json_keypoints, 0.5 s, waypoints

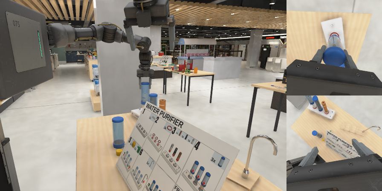R 532 -118 488, 21 46 -86, 91 -42 0, 110. L 596 505 223, -1 0 -100, 100 2 -1, 55. Base. Camera 437 -665 480, 12 96 -26, 99 -13 0
{"right": {"points": [506.3, -173.3, 591.1, 473.0, -91.0, 487.4, 591.0, -145.7, 487.7]}, "left": {"points": [597.6, 505.3, 343.1, 633.8, 505.8, 222.7, 559.0, 504.5, 223.5]}, "base": [0.0, 0.0, 0.000]}

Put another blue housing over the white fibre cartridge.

{"right": {"points": [506.4, -173.9, 591.7, 473.1, -91.6, 488.1, 591.1, -146.3, 488.3]}, "left": {"points": [597.0, 505.2, 291.1, 626.6, 505.7, 170.9, 566.2, 504.6, 171.3]}, "base": [0.2, 0.0, 0.000]}
